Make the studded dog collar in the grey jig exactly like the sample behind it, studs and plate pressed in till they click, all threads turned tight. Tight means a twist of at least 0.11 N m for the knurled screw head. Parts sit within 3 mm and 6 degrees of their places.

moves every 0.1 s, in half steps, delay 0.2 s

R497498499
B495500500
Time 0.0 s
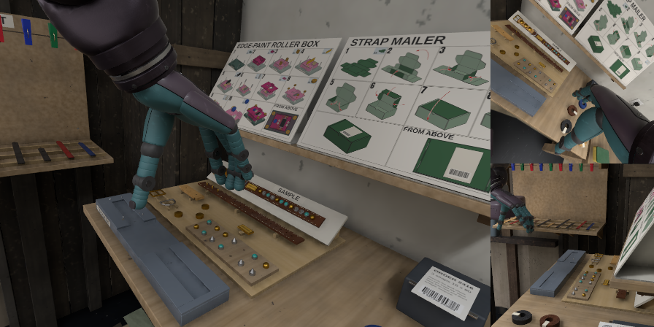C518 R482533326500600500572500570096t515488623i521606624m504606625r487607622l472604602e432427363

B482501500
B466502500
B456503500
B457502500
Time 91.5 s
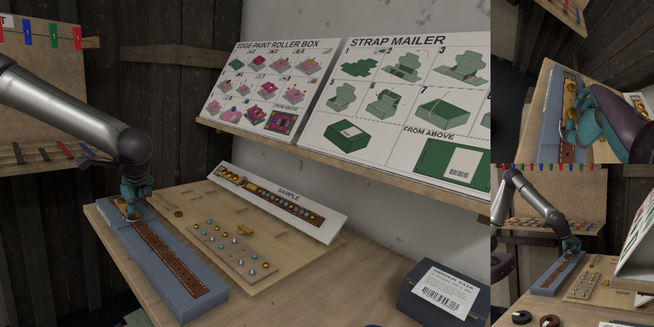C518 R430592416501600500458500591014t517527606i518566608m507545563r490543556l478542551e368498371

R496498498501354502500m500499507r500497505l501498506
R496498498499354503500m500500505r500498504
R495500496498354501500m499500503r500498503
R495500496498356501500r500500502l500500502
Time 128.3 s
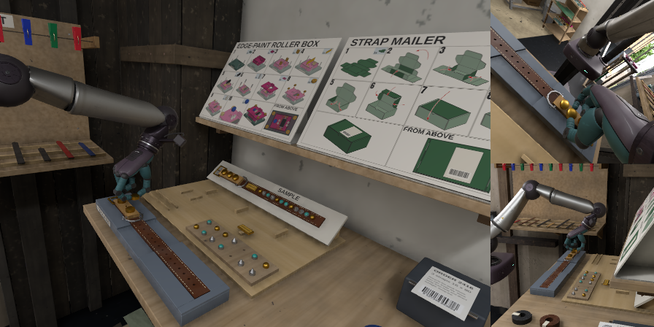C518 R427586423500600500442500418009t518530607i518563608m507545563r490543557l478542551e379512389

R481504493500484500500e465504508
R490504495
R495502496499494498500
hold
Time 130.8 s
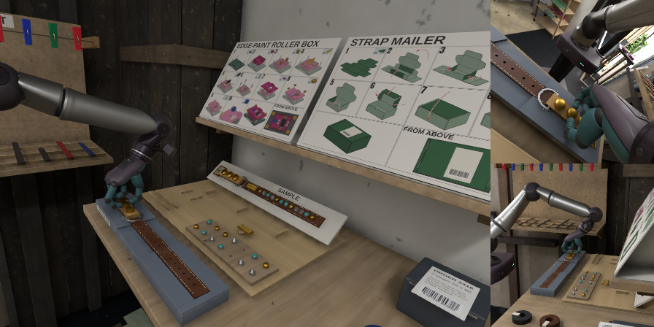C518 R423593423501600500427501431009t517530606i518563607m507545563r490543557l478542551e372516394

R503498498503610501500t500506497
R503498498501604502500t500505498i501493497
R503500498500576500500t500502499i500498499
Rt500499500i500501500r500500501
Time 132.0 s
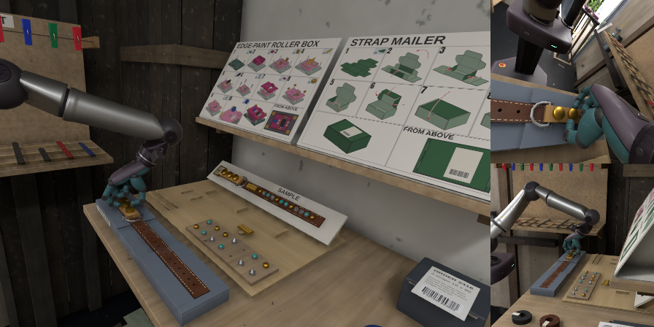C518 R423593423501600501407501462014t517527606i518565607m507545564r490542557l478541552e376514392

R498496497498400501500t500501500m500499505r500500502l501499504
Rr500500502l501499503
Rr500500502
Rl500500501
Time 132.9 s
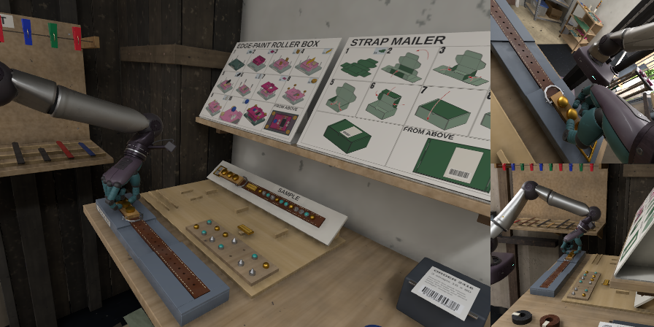C518 R423592422500600500458500409013t517527607i518566607m507543573r490541564l479539559e369514393

R501500497502568499500i500499499
R502500499502608499500t501505498i501496498m500500499r500500499l501500499
R503498501500632500500t501509497i501493497m500500497r500500497l501500497
R503498501501640502500t502510496i502491496
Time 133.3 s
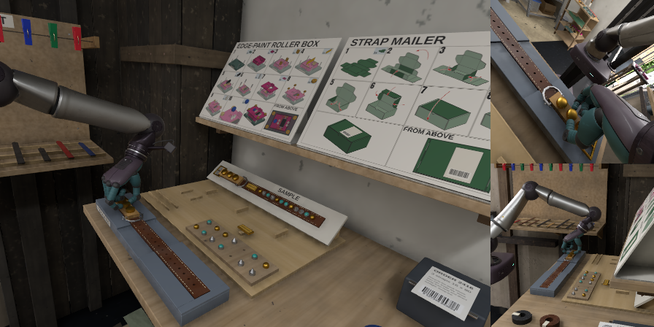C518 R422593422500600500447500415011t517527607i518562608m507543574r490540566l478539559e371515393

R503498498501642502500m500500497r500500497l501500497
R503498498501618502500t501504498i501496498m500500499r500500499l501500500
R502498496501576502500t500499500i499500500m500500502r500500502l500500502
R501498497501512502500t499497500i499502500r500500502l500500502e499502503
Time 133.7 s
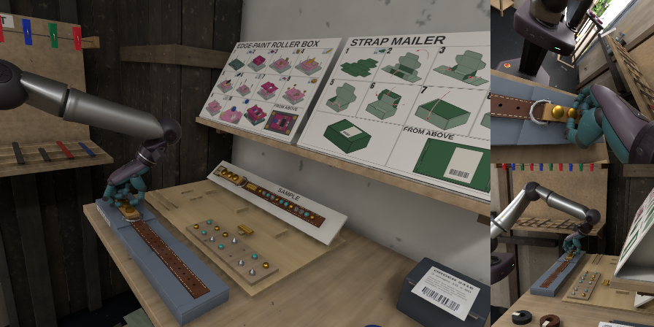C518 R423593423501600500403501476008t517529606i518562608m507543571r490540563l479539556e376514392

R498498497500444500500t499496501i499502500
R498498497500394500500t500497500
R498500497500370500500t500500499
R497498495500362500500t500502499
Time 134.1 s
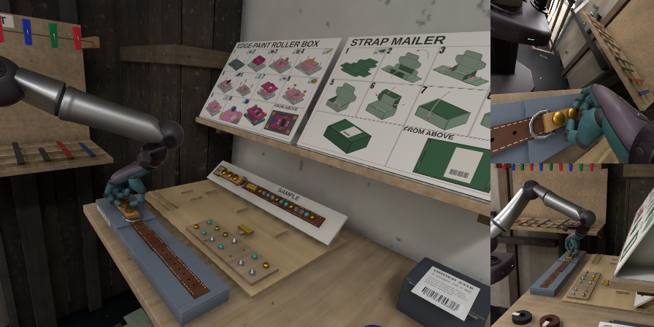C518 R423593423501600500400501496012t517527607i517564608m507543573r490540564l479539558e376513391

R497498495500360500500i500502500
R500498496498382501500t501505500i501495500m500500501r500500502l500500502
R500498496498426501500t500501500i500498499
R501498497499490498500t501503499i501495498m500500499r500501500l500501500
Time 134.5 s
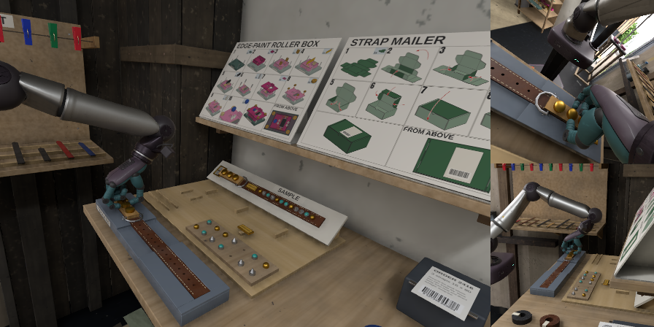C518 R423593422501600501431501428012t517527606i517565608m507543573r490540564l479539558e372515394

R502500499499558498500t501507497i502491495m500500497r500500497l500500497
R503500501500606500500t501509496i502489494m500500497
R503498501501632502500i502491496m500500497r500500497l501500497
R504498500503640501500t501509497i501492497m500500497r500500497
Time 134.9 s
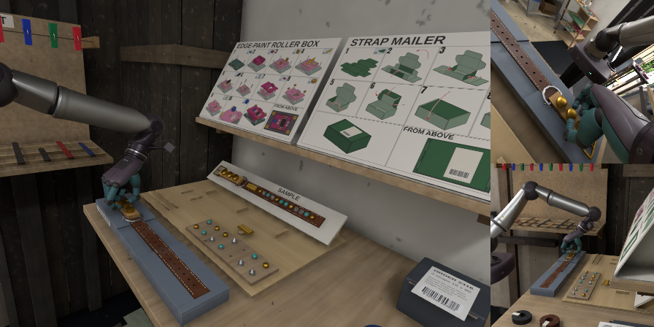C518 R422593422501600500447501415010t517528606i518564608m507543572r490541565l479540558e370515394

R503496498503644501500m500500497r500500497l501501498
R503498498501620502500t501504499i501496499m500500499r500500499l500500499
R501498497501578502500t500499499i500500499m500500502r500500502l500500501
R501498497501512502500t500497500i500502499r500500502
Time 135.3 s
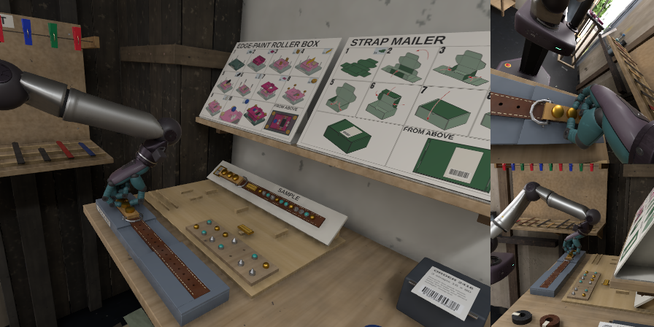C518 R423593423501600500403501475008t516530606i518562607m507543568r491540561l479540555e375514393

R498498497500446500500i500501499
R498498497500396500500t500499500
R495500496500370500500
R497498495500360500500
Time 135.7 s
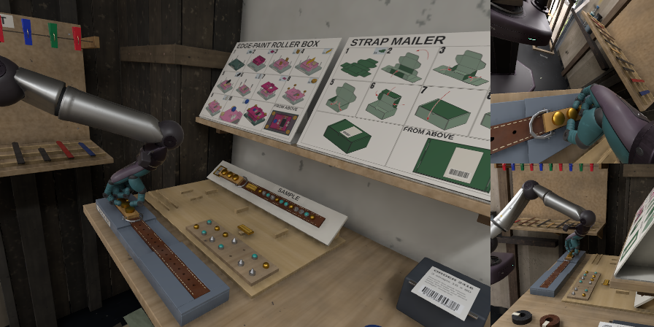C518 R423593423501600500400501496012t516527606i518564607m507543570r491540562l479540556e376513391

R497498495498358501500t501501499
R500498496497382499500t501503500i500496501m499500504r499500504l500499504
R498498497497426499500t501500500
R501498497500492500500i499501500
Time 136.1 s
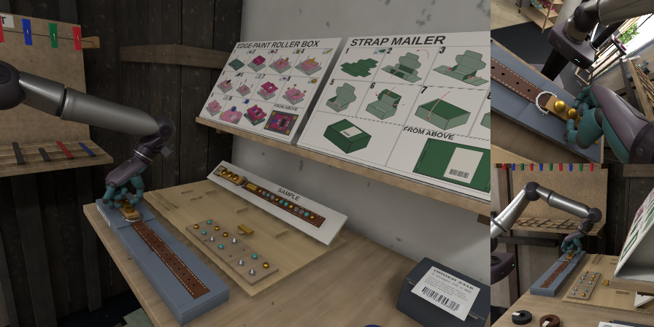C518 R423593422501600501431501428012t517527606i518564607m507543570r491540562l479540556e372515394

R502498499500558500500t500504499i500498498m500501500r500500499l500500499
R504500500500606500500t500508498i501495497m500500497r500500497l501500497
R503500501500632500500t501510496i502492496
R502498499501640502500t501508497m500500497r500500497l501501497
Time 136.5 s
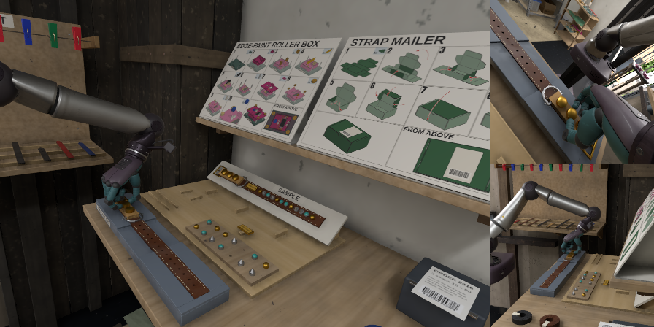C518 R423593422501600500446501416011t517528606i518564607m506543574r490540566l479539559e371515393

R502498499501644502500t502509497i501491497m500500497r500500497e512486482
R503498498501620502500t501504499i500496499m500500499r500500499l500500499
R501498497501576502500t500500499i500500499m500500502r500500502l500499501
R499498498501512502500t500498500i500502500m500500502r500500502
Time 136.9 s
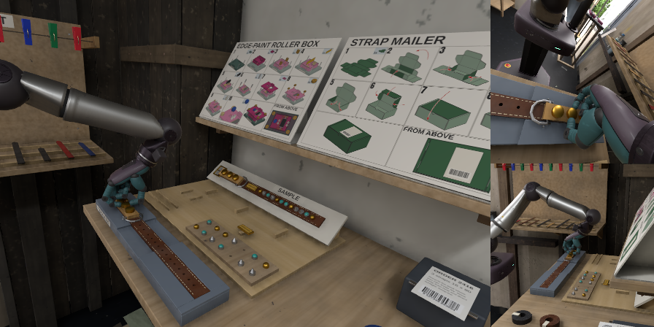C518 R423593423501600500403501476008t516530606i518563607m506544570r490540562l479540556e376514393

R498500497502444499500t500498500l500500501
R496500498502394499500
R497498495500370500500
R497498495498362501500
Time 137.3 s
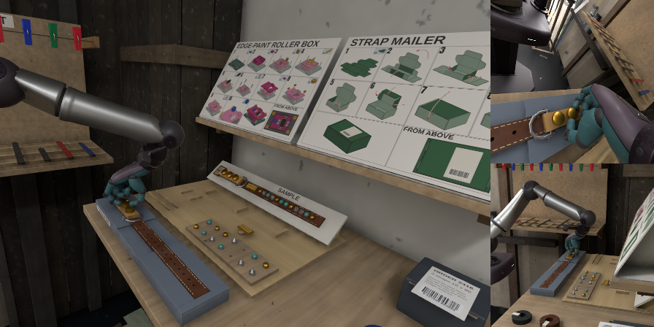C518 R423593423500600500400500496011t516528606i518565607m506543571r490540563l479539557e376514392

R497498495498360501500t500500499
R498498497498382501500t501500500i500496501m500500503r500500503l500500503
R498496497499424498500
R501498497499490498500i500495500
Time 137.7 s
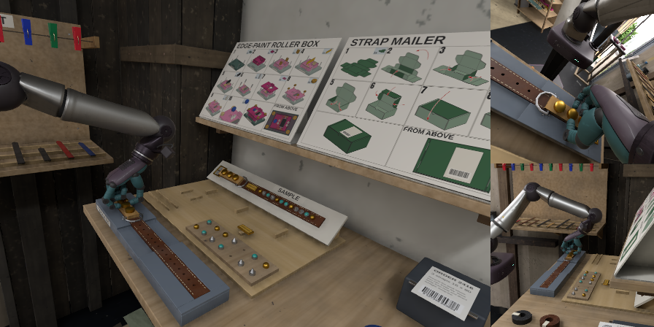C518 R423593422500600501431501428012t516528606i518565607m506543571r490540563l478539557e372516394

R502500499500558500500t500503499i500498498r500501500l501500500
R504500500500606500500t500507497i501495496m500500498r500500497l501500497
R504498500500632500500t501510496i502492495m500500497
R503498498500640500500t501508497m500500497r500500497
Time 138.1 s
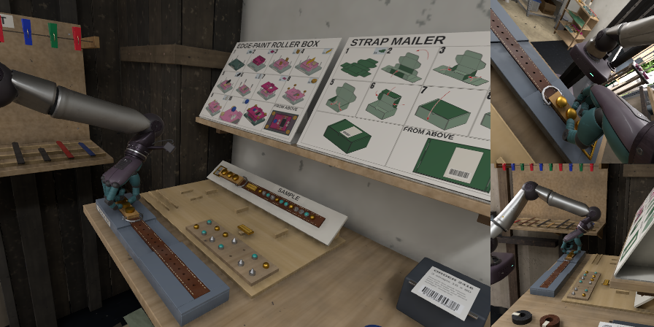C518 R422593422501600500446501416010t517528606i518562608m506543573r490540566l478539560e370515394

R503496498501644502500t502509497i502491496m500500497r500500497l501501497
R503496498501620502500t501504498i501495498m500500499r500500499l500500499
R501496497501578502500t500499500i499500500m500500502r500500502l500500501
R500498496503512501500t500497500i499502500r500500502
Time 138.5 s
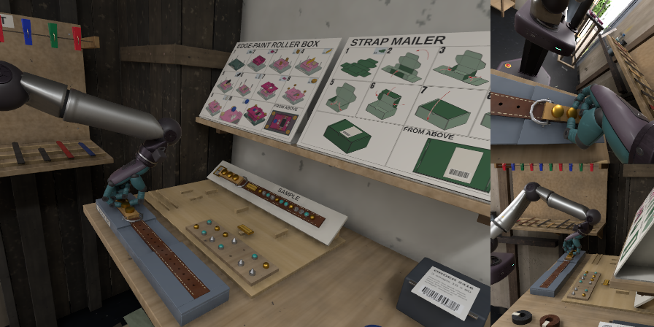C518 R423593423501600500403501475008t516530606i519563607m506543570r490540562l479539556e375515393

R498498497503444501500
R498498497500394500500
R496498498500370500500
R497498495500362500500
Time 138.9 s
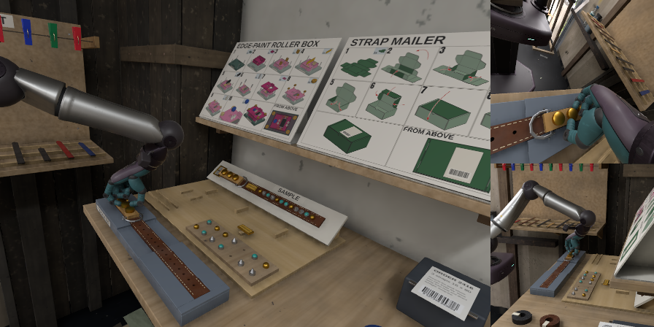C518 R423593423501600500400501496011t516528606i518565608m506543572r490540564l479539557e376513391

R497498495498360501500
R498498494497382499500t500501500e455496500
R498498497497426499500
hold
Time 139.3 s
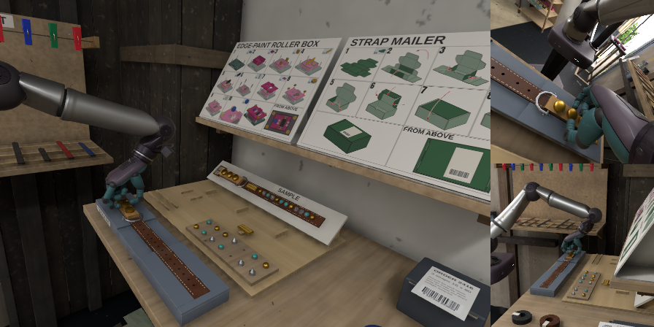C518 R423593422500600501431501428012t516527606i518565608m506543572r490540564l479539557e373515394

R501498497500490500500
Rt500500499
hold
Rt501500500i501495500m500500503r500500503l500500503
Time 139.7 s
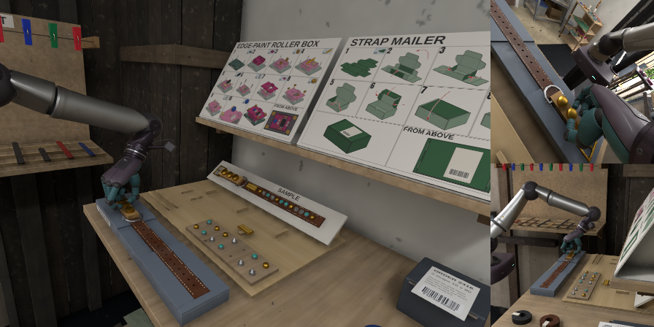C518 R423593422500600500458500409011t517528606i518565608m506543572r490540564l479539557e368515393

Rt501499501
R501500497500508500500i500499500
R502500499500546500500t500504499i500498498m500500499r500501499l500500499
R503500501500590500500t501508497i501494496m500500497r500500497l500500497
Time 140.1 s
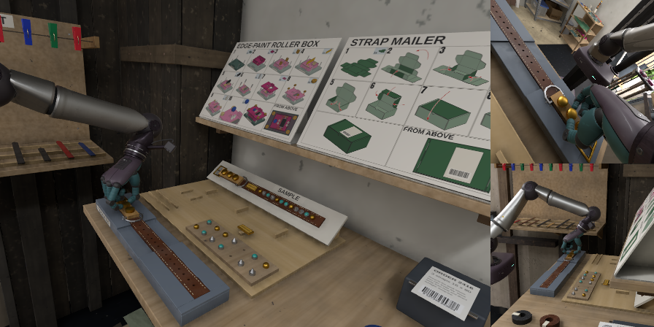C518 R422592422500600500458500409011t517527606i518563608m506543574r490540566l479539560e368515393

R504498500500622500500t501509497i501492496l501500497
R504498500503636501500m500500497r500500497l501501497
R504496500503642501500t501508497i501491496m500500497r500500497
R503496498503636501500t501506498i501493497r500500498l500500499
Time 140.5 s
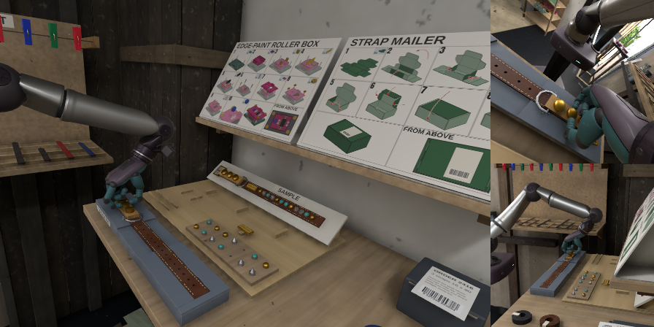C518 R423593423501600500420501440008t517530606i518563607m506543572r490540564l479539557e373516395

R503498498501598502500t500502499i500497499m500500501r500500501l500499501
R501498497501548502500t500498500i500501500m500500502r500500502
R498498497501476502500t500497500i500502500m500500502
R498498497500418500500
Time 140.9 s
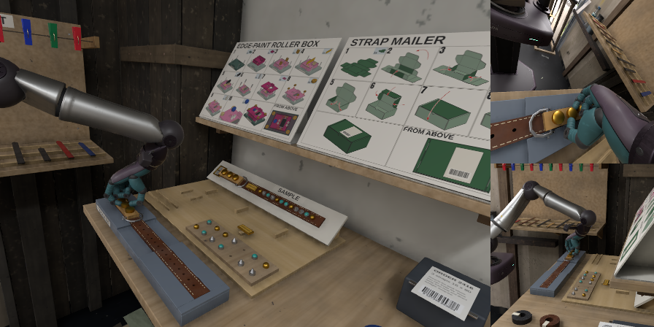C518 R423593423501600500400501504008t517530606i518563608m506543570r491540562l479539556e375514392

R497500495500378500500
R498498497500364500500
R497498495500360500500t500501499
R497498495497366499500t501505500i501495500m500500503r500500503l500500503
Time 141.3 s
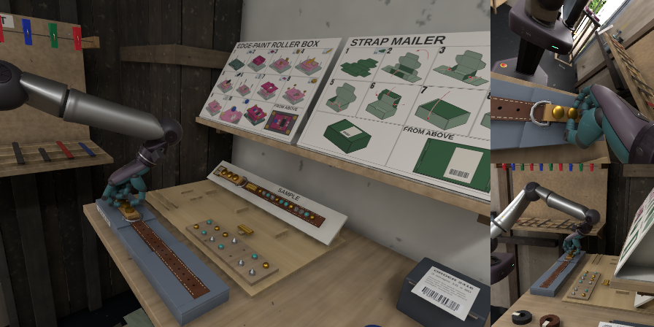C518 R423593423501600501408501461012t517527606i518565608m506543571r491540563l479539557e375515393

R498498497497402499500
R499498498497454499500t500499500i499500500
R502498499500526500500t500503498i500497498m500501500r499501499
R502500499500584500500t500507497i501494496m500500497r500500497l500500497
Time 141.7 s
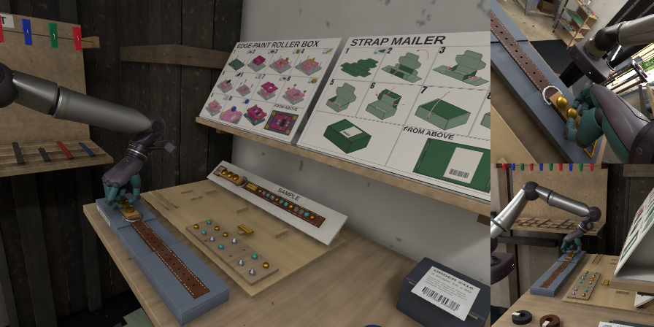C518 R423593422500600500454500411009t518529607i518563608m506543574r491540566l479539559e370515393

R502498499500622500500t501509497i502491496r500500497l501500497
R504498500501638502500t501508497m500500497r500500497
R503498498503642501500t501509497i501491497m500500497r500500497l501501498
R503498498503636501500t501507498i501493498r500500498l500500498
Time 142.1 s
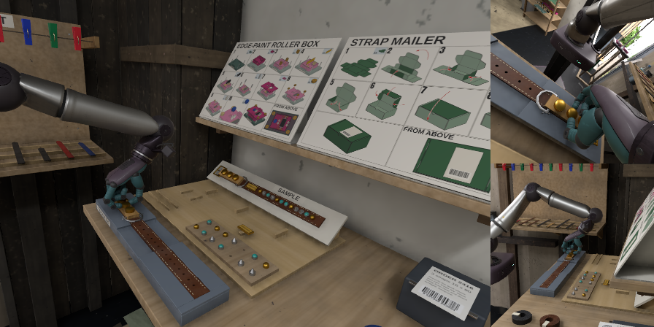C518 R423593423501600500420501439008t517530606i518563607m506543571r490540563l479539557e373516394

R502498499501598502500t500502499i500497499m500500501r500500501l500499500e497484485
R501498497501548502500t500498500i500501500l500500502
R499498498500476500500t500497500i500502499m500500502
R496498498500418500500l500500501
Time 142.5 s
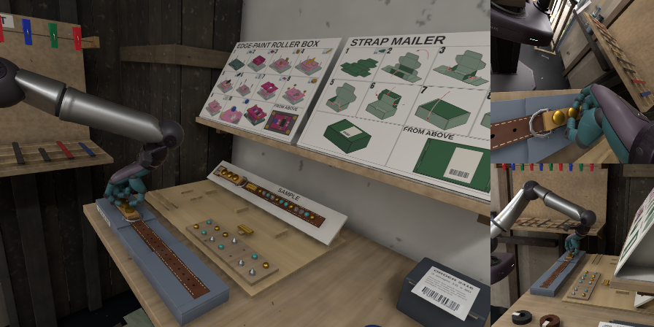C518 R423593423501600500400501503008t516530606i518563608m506543570r490540562l479539556e375513392

R496498498500378500500
R497498495500364500500
R498498494500360500500i500501500
R498498494498366501500t501505500i500496501m500500503r500500503l500500502
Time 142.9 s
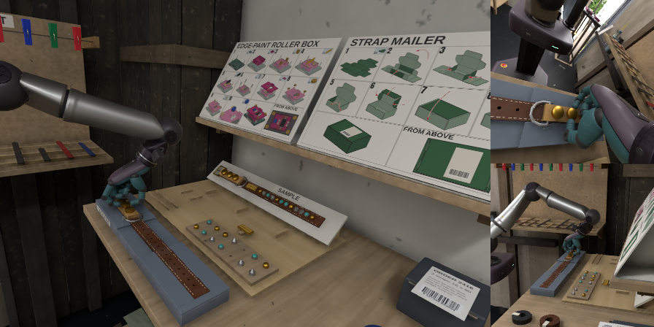C518 R423593423501600500408501460012t516527606i518565607m506543571r490540563l479539557e375515393

R500498496498404501500
R501498497497454499500t501500500i500496500
R501498497499526498500t500502498i500498498
R502500499500584500500t500506497i501494496m500500497r500500498l501500498
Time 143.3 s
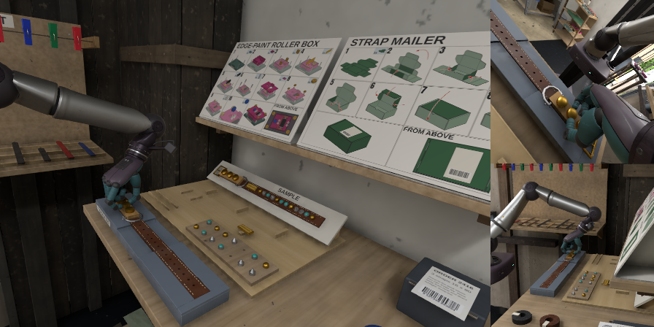C518 R423593422500600500454500411009t517529607i518564608m506543574r490540566l478539559e370515394

R503498501502622499500t501510496i502492495r500500497
R503498501501638502500m500500497r500500497l501500497
R504496500503642501500t501509497i501491497m500500497r500500497
R503496498501636502500t501507498i501493498
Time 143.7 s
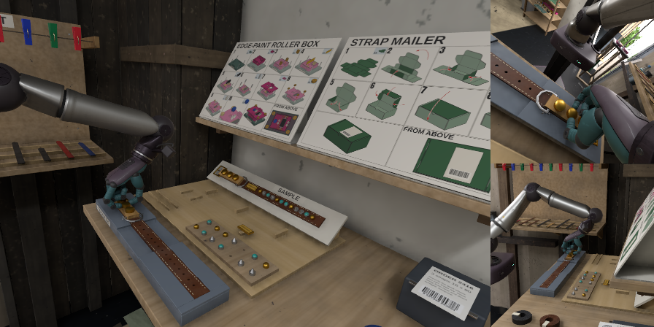C518 R423593423501600500420501439008t517530606i518563607m506543571r490540563l479539557e373516395

R503496498501598502500t500502499i500498499m500500501r500500501l500500501
R501498497501548502500t500499499i500501499
R499498498500476500500t500497500i500502500
R496498498502418499500i500501500
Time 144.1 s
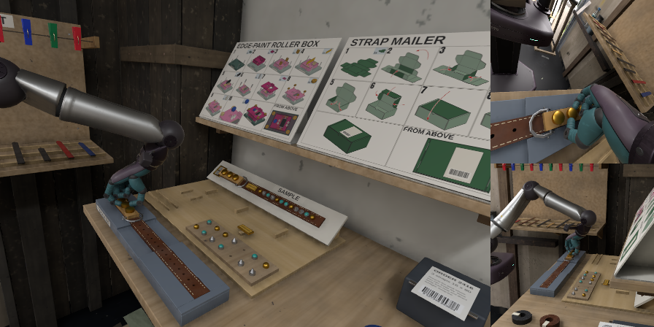C518 R423593423500600500400500503009t517530606i518564608m506543570r491540562l479539556e375514392

R496498498500380500500t500499500
R497498495500364500500
R498500494498360501500i500501500m500500501r500500501l500500501e463510512
R498498494498366501500t501505500i500495500m500500503r499500503l500500503
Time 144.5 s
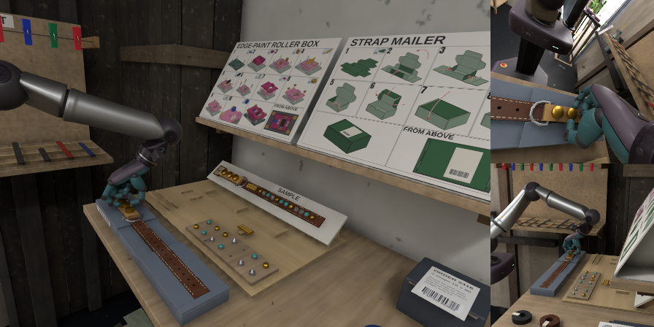C518 R423593423501600501408501461012t516527606i518565608m506543571r491540563l479539557e375515393

R500498496497404499500i500495500
R501496497499454498500t501500500i500498500
R502498499500526500500t500502498i500498498r500501500l500500499
R502500499500584500500t500506496i501494496m500500497r500500497l500500497
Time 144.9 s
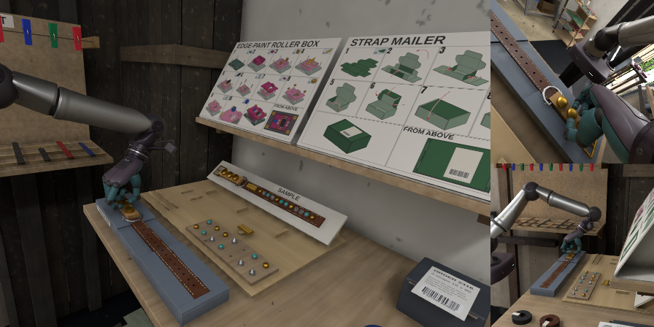C518 R423593422500600500454500411009t517529607i518563608m506543573r490540566l479539560e369515394

R503500501500622500500t501510496i502491495l501500497
R503498501500638500500t501508497m500500497r500500497l501501497
R503496501503642501500t501509497i502491496m500500497r500500497
R503496498503636501500t501507498i501493498r500500498
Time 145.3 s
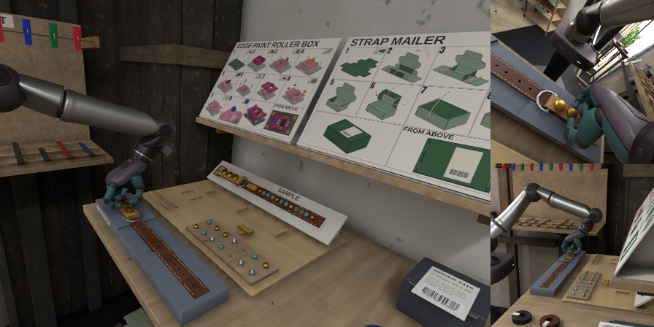C518 R423593423501600500420501439008t517530606i518563607m506543571r490540563l479539557e372517395

R503496498503598501500t500502499i500498499m500500501r500500501l500499500
R501498497501548502500t500499500i500501500l500499501
R499498498501476502500t500497500i500502500
R498498497500418500500i500501499
